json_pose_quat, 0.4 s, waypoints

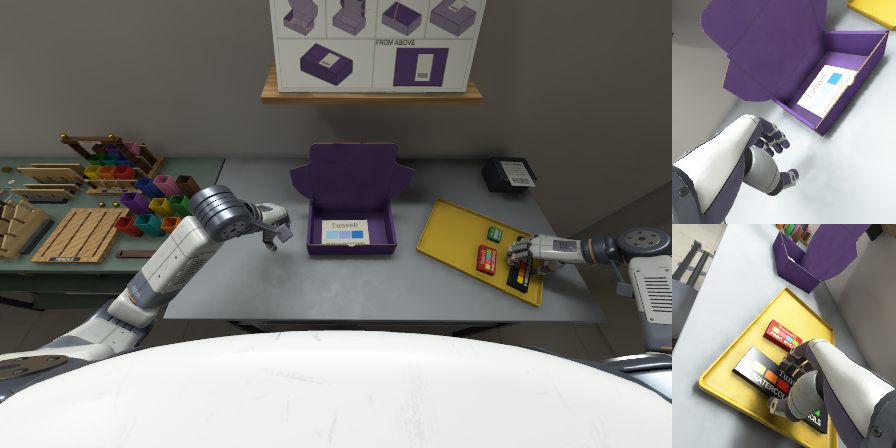R 365 -537 819, 1 1 -100, 49 87 2, 43, tips 16 17 125, 21 75 126, 4 75 125, -13 73 122, -27 72 109. L 398 147 922, -13 5 -99, -93 34 14, 34, tips 15 -22 124, 21 -71 125, 4 -71 125, -13 -71 121, -28 -73 110. Base. Head 0 57. Camera 120 0 1427, 54 0 -84, 0 -100 0
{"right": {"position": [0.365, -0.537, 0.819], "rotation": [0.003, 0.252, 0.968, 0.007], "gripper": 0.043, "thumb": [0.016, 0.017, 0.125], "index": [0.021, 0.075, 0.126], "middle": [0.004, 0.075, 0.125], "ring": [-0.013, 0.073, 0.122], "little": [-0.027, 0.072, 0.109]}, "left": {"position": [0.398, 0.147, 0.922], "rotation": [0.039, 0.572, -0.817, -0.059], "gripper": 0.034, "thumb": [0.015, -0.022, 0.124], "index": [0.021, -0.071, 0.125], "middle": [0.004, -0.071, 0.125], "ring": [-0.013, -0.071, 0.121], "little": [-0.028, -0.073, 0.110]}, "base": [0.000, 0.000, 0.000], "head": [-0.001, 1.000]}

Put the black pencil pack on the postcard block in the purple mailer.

{"right": {"position": [0.365, -0.537, 0.830], "gripper": 0.028, "thumb": [0.016, 0.029, 0.123], "index": [0.021, 0.068, 0.125], "middle": [0.004, 0.072, 0.124], "ring": [-0.013, 0.071, 0.121], "little": [-0.027, 0.071, 0.109]}, "left": {"ring": [-0.013, -0.070, 0.121], "little": [-0.028, -0.073, 0.109]}}
